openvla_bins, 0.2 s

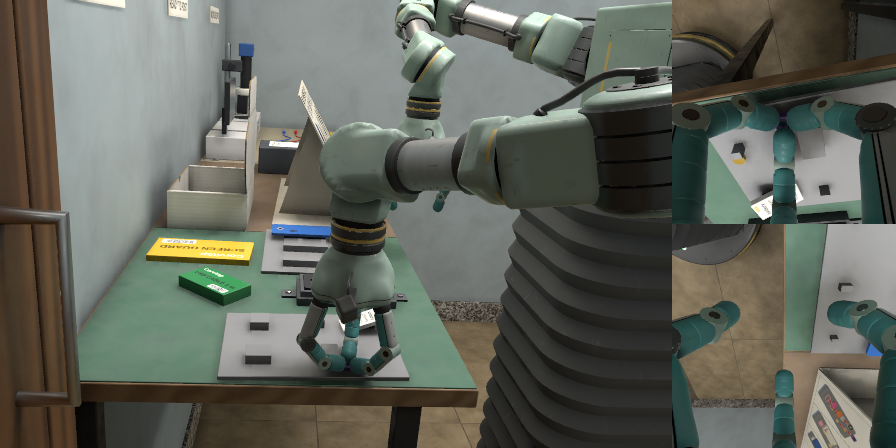R 139 -44 1085, -7 95 30, -90 -19 39, 76, tips 0 -46 146, 40 23 147, -39 23 147. L 13 166 696, -7 95 29, -92 6 -40, 9, tips 0 11 133, 11 -7 133, -11 -6 133. Base. Camera 1235, 7 -95 -29

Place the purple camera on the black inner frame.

128 128 128 128 128 128 136 128 128 128 128 128 128 128 128 128 129 118 126 128 130 128 0 128 128 128 128 128 128 128 128 128 128 128 128
